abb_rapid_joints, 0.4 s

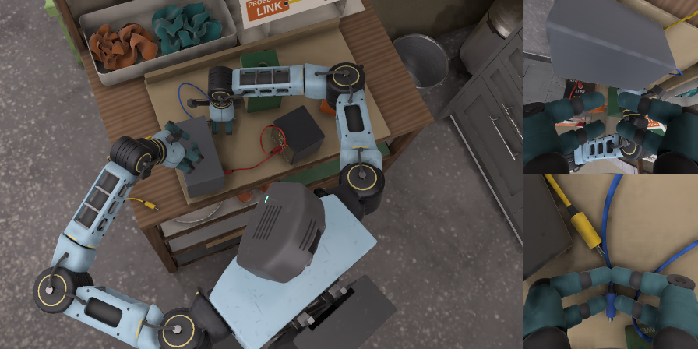R joints 76 44 -90 92 -101 81 -93, 501 -199 887, 0 -1 -100, 79 -61 0, 0, tips 19 -6 108, 19 6 108, -19 11 109, -19 -11 108. L joints 75 34 -70 108 -86 66 70, 435 -45 1062, 1 -65 -76, 100 1 0, 12, tips 19 14 109, 19 -14 109, -19 -14 109, -19 14 109. Torso joints 728. Base. Camera -2 204 2285, 21 -26 -94, -65 -76 7
T_ROB_R: MoveAbsJ [76.3,44.0,-90.4,92.2,-100.7,80.5,-93.0], vmax, fine, tool0;
T_ROB_R: g_MoveTo 0.0;
T_ROB_R: Set_thumb [18.6,-5.8,107.8];
T_ROB_R: Set_index [18.6,6.0,107.6];
T_ROB_R: Set_middle [-18.6,11.3,108.6];
T_ROB_R: Set_ring [-18.6,-10.9,108.5];
T_ROB_L: MoveAbsJ [74.6,34.0,-70.2,108.3,-86.5,65.9,70.5], vmax, fine, tool0;
T_ROB_L: g_MoveTo 12.0;
T_ROB_L: Set_thumb [18.5,14.1,109.0];
T_ROB_L: Set_index [18.6,-14.2,109.2];
T_ROB_L: Set_middle [-18.6,-14.1,109.0];
T_ROB_L: Set_ring [-18.6,14.1,109.0];
Set_torso [727.9];
Set_base [0.0,0.0,0.0];

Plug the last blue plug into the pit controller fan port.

T_ROB_R: MoveAbsJ [76.2,43.9,-90.4,92.3,-100.9,80.1,-92.8], vmax, fine, tool0;
T_ROB_R: g_MoveTo 19.3;
T_ROB_R: Set_thumb [18.6,-17.7,108.9];
T_ROB_R: Set_index [18.6,17.0,108.6];
T_ROB_R: Set_middle [-18.6,18.5,108.7];
T_ROB_R: Set_ring [-18.6,-19.7,108.5];
T_ROB_L: MoveAbsJ [74.6,33.9,-70.3,108.3,-86.5,65.9,70.5], vmax, fine, tool0;
T_ROB_L: g_MoveTo 12.4;
T_ROB_L: Set_thumb [18.5,14.1,108.9];
T_ROB_L: Set_index [18.6,-14.5,108.9];
T_ROB_L: Set_middle [-18.6,-14.3,108.9];
T_ROB_L: Set_ring [-18.6,14.3,109.1];
Set_base [-0.1,0.1,0.0];
